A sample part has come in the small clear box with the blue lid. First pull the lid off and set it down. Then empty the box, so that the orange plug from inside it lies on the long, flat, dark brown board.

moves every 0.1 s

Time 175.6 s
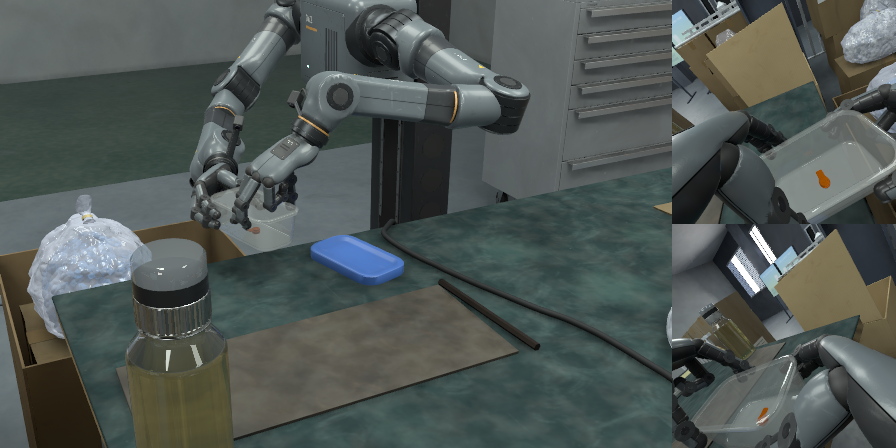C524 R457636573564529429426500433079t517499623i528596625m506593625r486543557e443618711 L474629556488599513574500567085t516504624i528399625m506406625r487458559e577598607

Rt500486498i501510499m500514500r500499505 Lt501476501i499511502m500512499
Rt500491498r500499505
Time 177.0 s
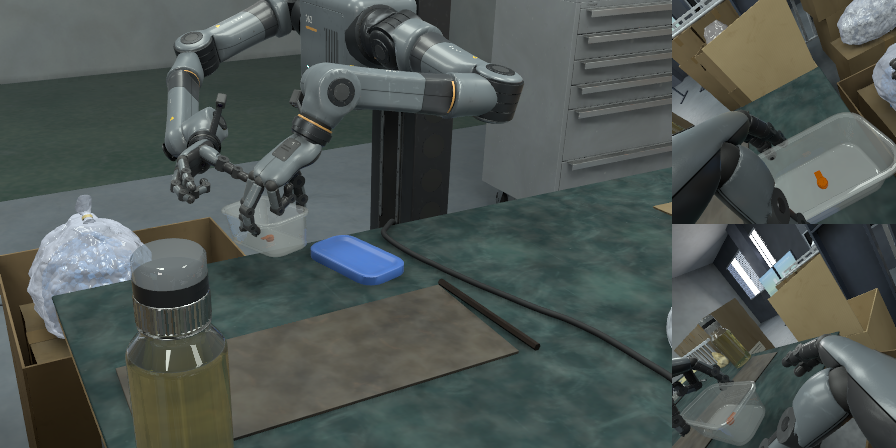C524 R447628590563529428425500434096t517487622i529606623m506607625r487541566e420599722 L480626543503599512579490561083t516503624i528401625m506407624r487458557e573592603

R491468540 L522485448497509483500t503473501m500514499r500499499
R495474530 L520486452496508484500
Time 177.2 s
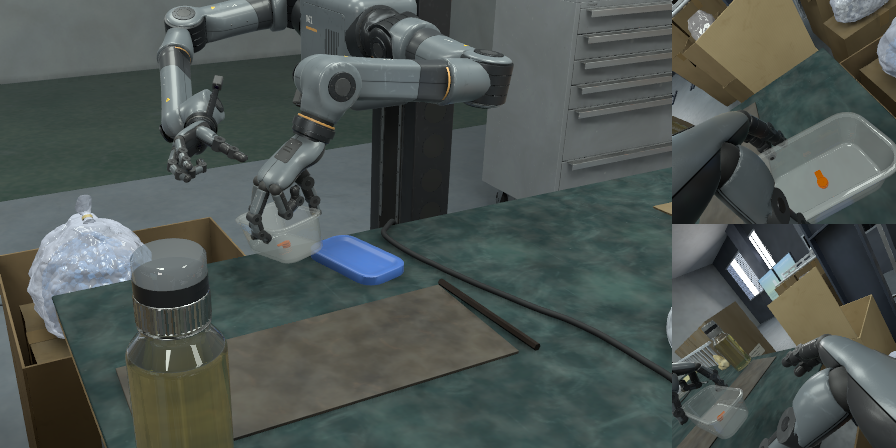C524 R445621598563529428425500434096t517487622i529606623m506607625r487541566e414586728 L485623532517598510581481556083t516503624i528401625m506407624r486457557e567584598

R498483520 L517489458495507485500
R499489513 L517491459495507485500
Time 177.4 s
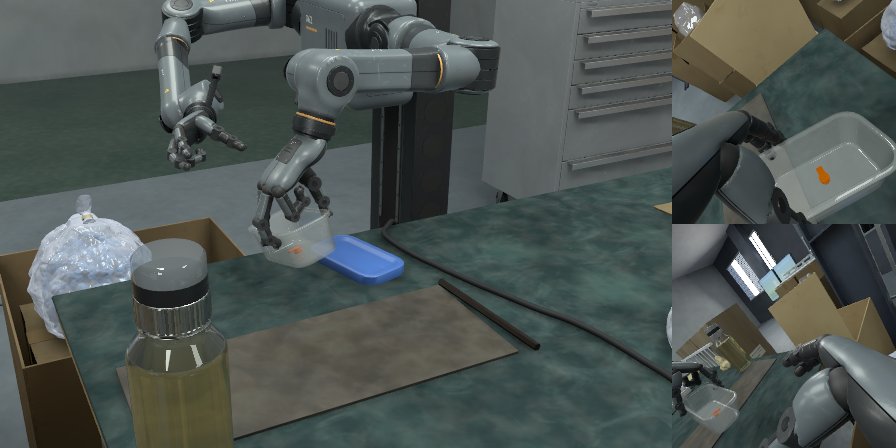C524 R444618602564529428425500434096t517487622i529606623m506607625r487541566e411581731 L489621523528596506581473552083t517503624i528401625m506407624r486457556e561577595

R499494507 L518492458494508484500e465507487
L517493458493510483500e459521488
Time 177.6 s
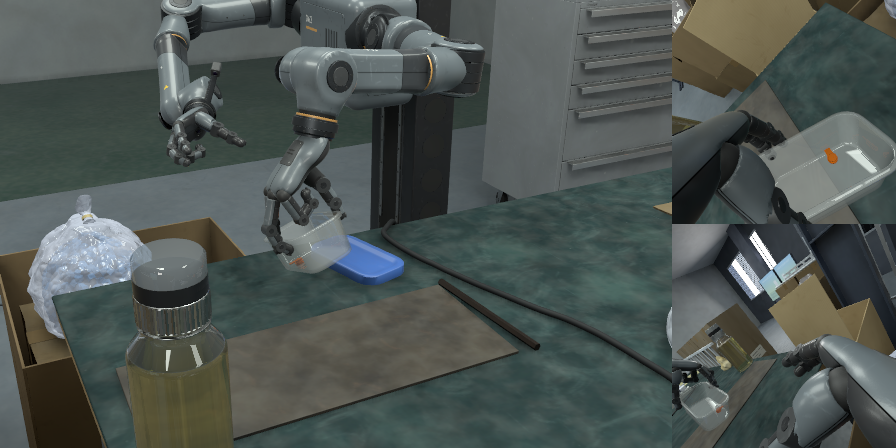C524 R444617603564529429425500433096t517487622i529606623m506607625r487541566e411580733 L493619516537593502581467549083t517503624i528401625m506407624r486457556e553578593

L516497458492511481500e455517490
L517498456490512478500
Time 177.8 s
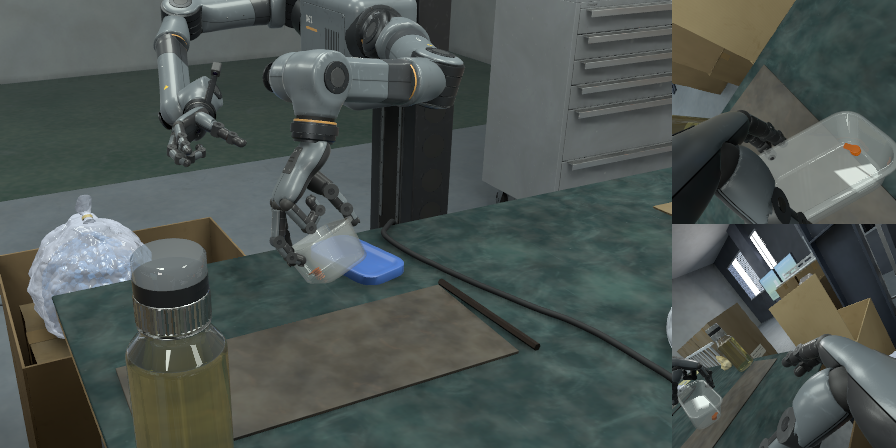C524 R444617602564529429426500433096t517487622i529606623m506607625r487541566e411580733 L499618504552585492579456544083t517503624i528401625m506407624r486457556e544582590

L517500457487513477500
R500499500 L515504460486514477500
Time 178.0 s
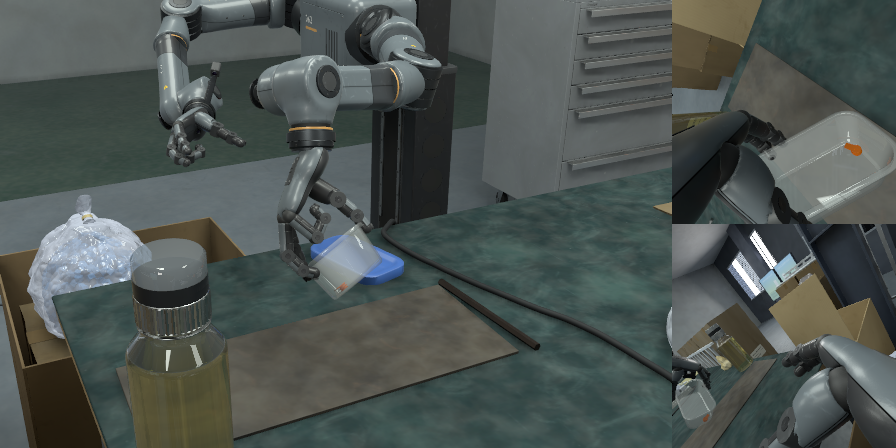C524 R444617603564529429426500433096t517487622i529606623m506607625r487541566e411580733 L503618495564574480574447541083t517503624i528401625m506407624r486457556e534582589

R501499500 L514509465485514477500
L512512470484514477500
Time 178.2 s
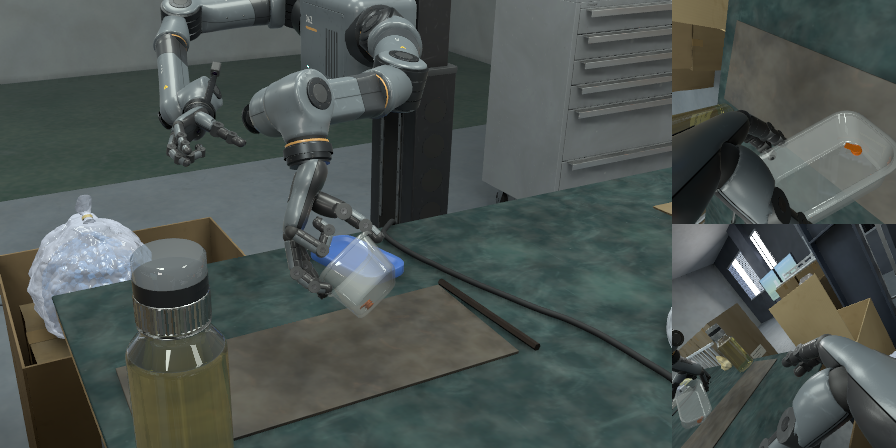C524 R444617602564529429426500433096t517487622i529606623m506607625r487541566e411580733 L507619487573560466569439539083t517503624i528400625m506407624r486457556e529583589

L510516476483514478500
L507520481482515480500
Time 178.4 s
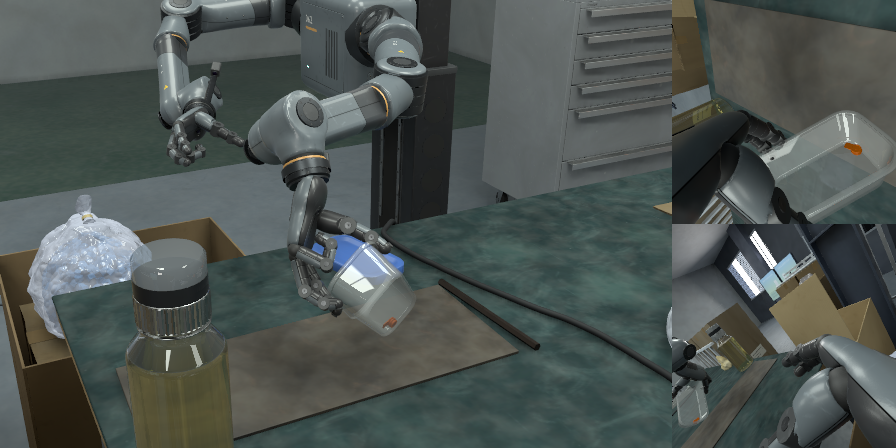C524 R444617602564529429426500433096t517487622i529606623m506607625r487541566e411580733 L509621483577547456564434540083t517503624i528400625m506407624r486457556e529586589

L505520488482514481500t500473501
L502518494482511482500
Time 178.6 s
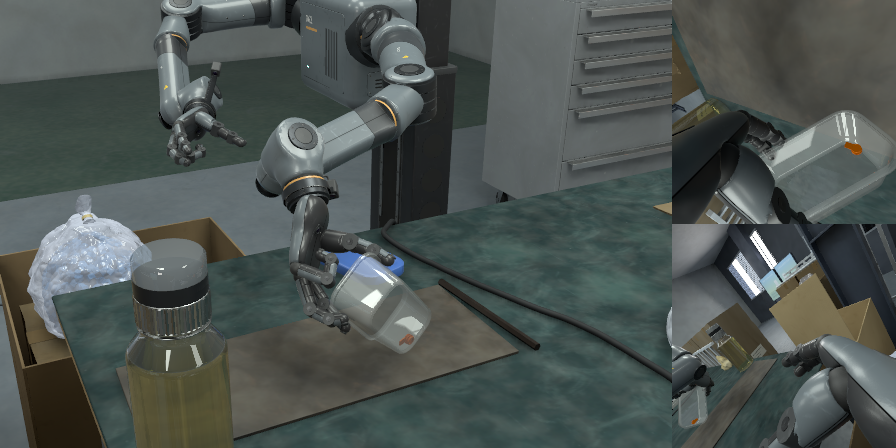C524 R445617602564529429426500433096t517487622i529606623m506607625r487541566e411580733 L511625479577525441556430544083t517503624i528400625m506407624r486457556e534589589

L497515501483508484500
L492512508485505486500
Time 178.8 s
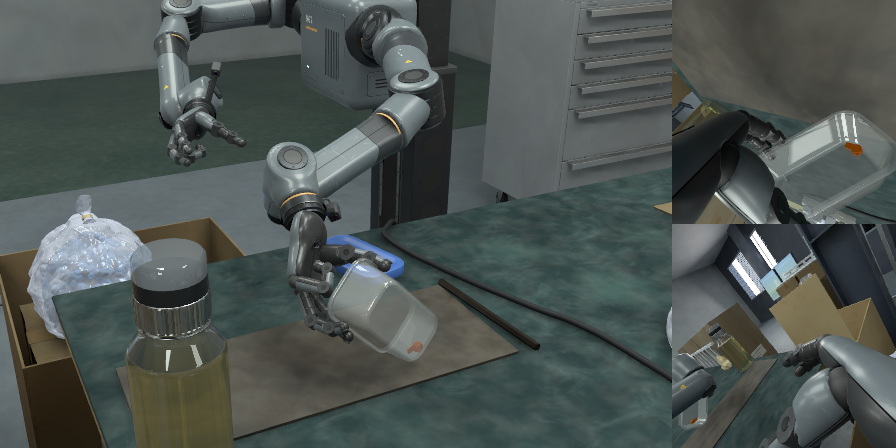C524 R445617602564529429426500433096t517487622i529606623m506607625r487541566e411580733 L510627479576509436550430550083t516503624i528401625m506407624r486457556e537591590

L490508512486503487500
L489506513486501487500
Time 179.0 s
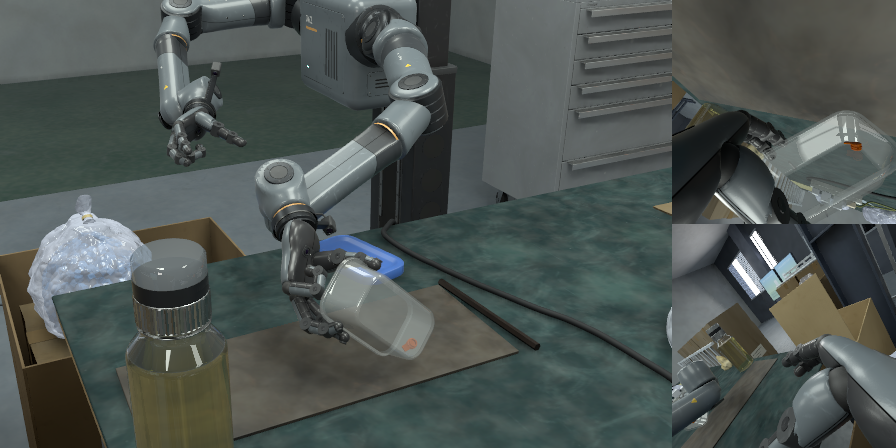C524 R444617602564529429426500433096t517487622i529606623m506607625r487541566e411580733 L508628482575495434544430556083t516503624i528401625m506407624r486457556e538593591

L490505512486500487500
L489506512486500488500
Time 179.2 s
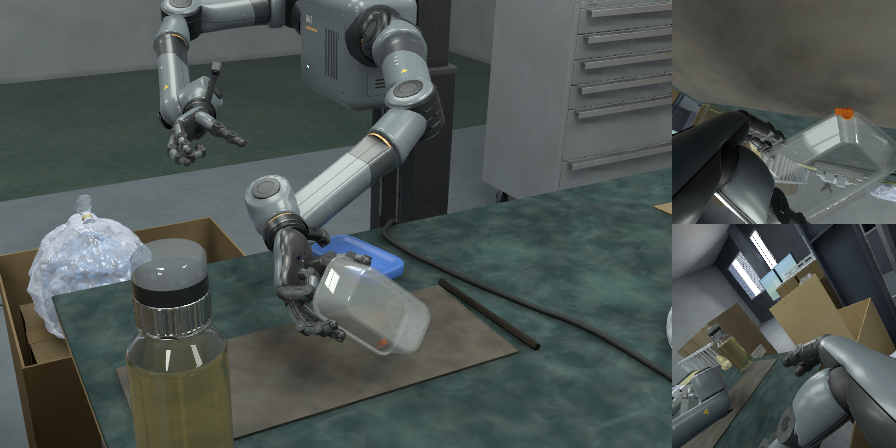C524 R444617602564529429426500433096t517487622i529606623m506607625r487541566e411580733 L505628484574481436538433564083t516503624i528401625m506407624r486457556e536596591

L490506511486500488500
L491506511487500489500
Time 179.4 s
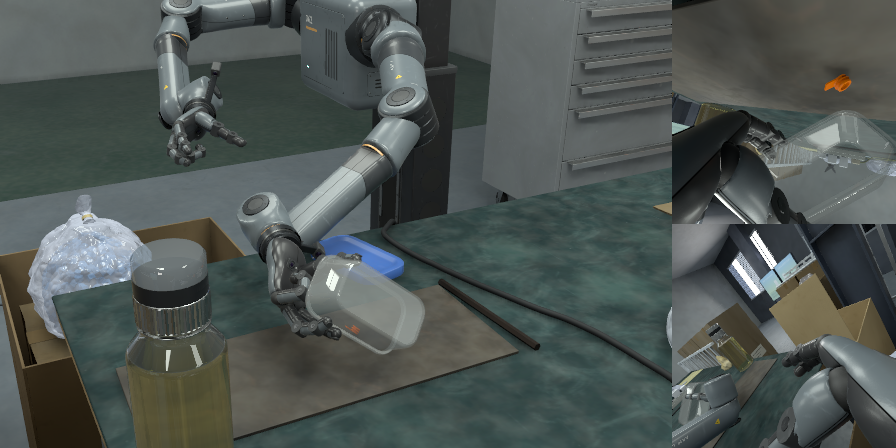C524 R444617602564529429426500433096t517487622i529606623m506607625r487541566e411580733 L503629487572468438532436570083t516503624i528401625m506407624r486457556e534600592

L494505508490500491500
L496503505494500495500
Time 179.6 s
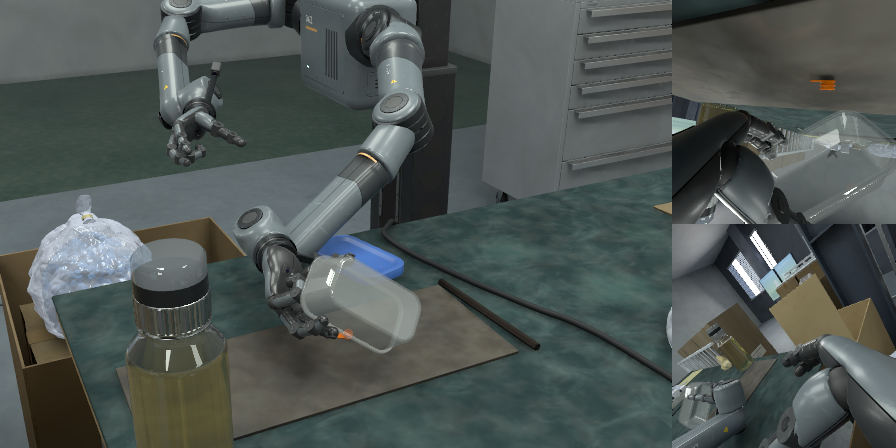C524 R444617602564529429426500433096t517487622i529606623m506607625r487541566e411580733 L502630488570461440529439574083t516503624i528401625m506407624r486457556e532602593

L498501503497500497500
hold
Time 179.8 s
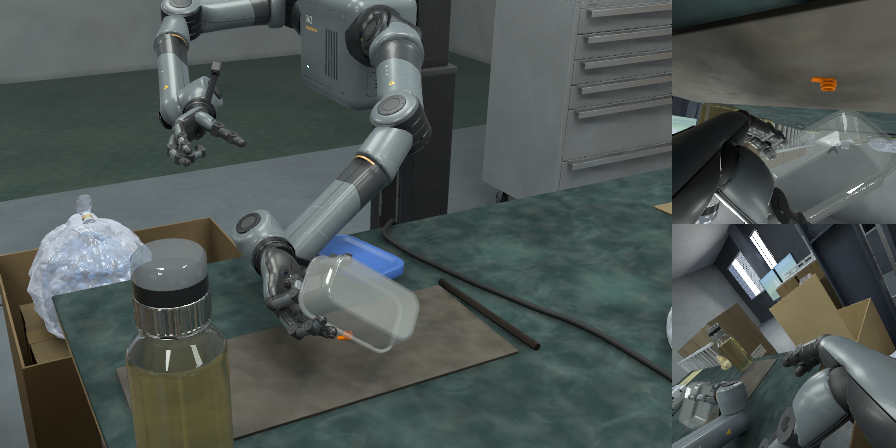C524 R444617602564529429426500433096t517487622i529606623m506607625r487541566e411580733 L501630489569458441527440575083t516503624i528401625m506407624r486457556e531603593

hold
hold
L500495500
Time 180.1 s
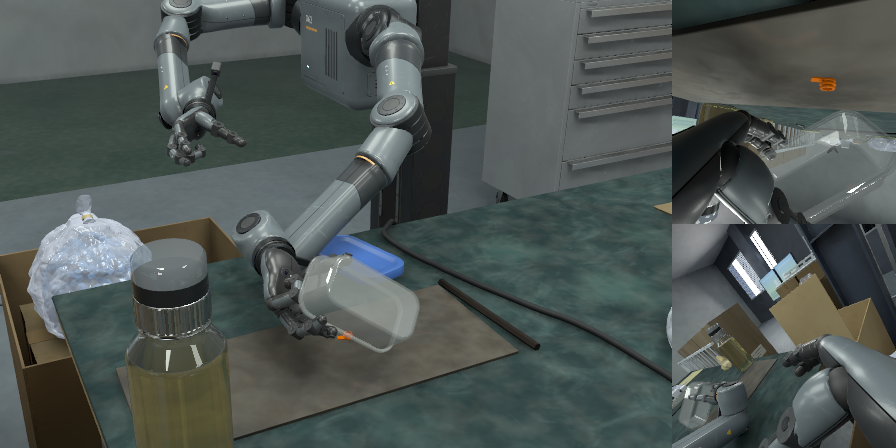C524 R444617602564529429426500433096t517487622i529606623m506607625r487541566e411580733 L501630489569458441527440575083t516503624i528401625m506407624r486457556e531603593

L500490500501500501500
L499484502504497504500
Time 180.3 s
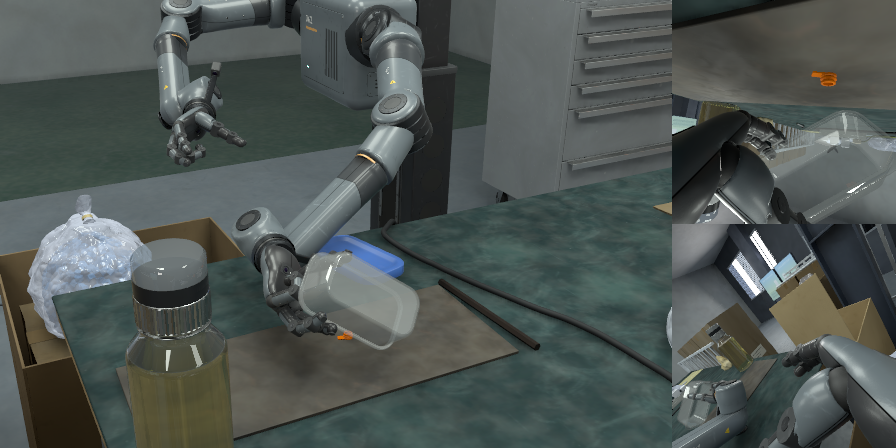C524 R444617602564529429426500433096t517487622i529606623m506607625r487541566e411580733 L501628489569459441528440575083t516503624i528401625m506407624r486457556e532602592

L498480504508494508500
L495479506512490513500e494486496
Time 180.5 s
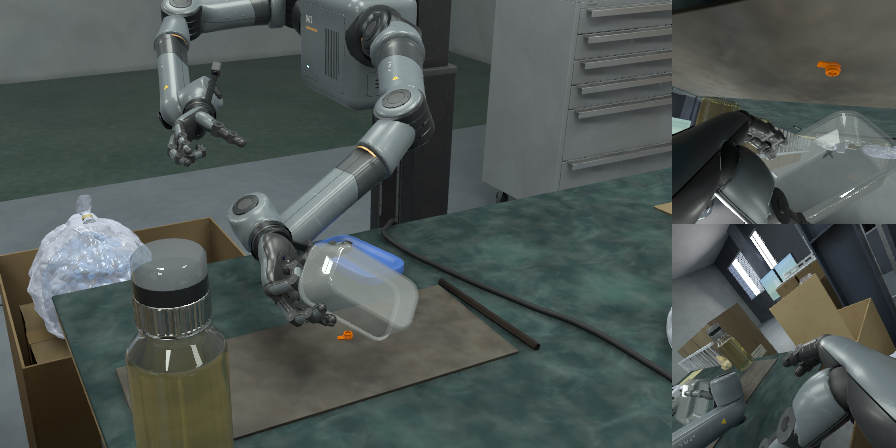C524 R445617602564529429426500433096t517487622i529606623m506607625r487541566e411580733 L501625490574466442528437573083t516503624i528401625m506407624r486457556e532600592

L494481507515487516500e487486497
L493484508516486519500t502474501i500511502
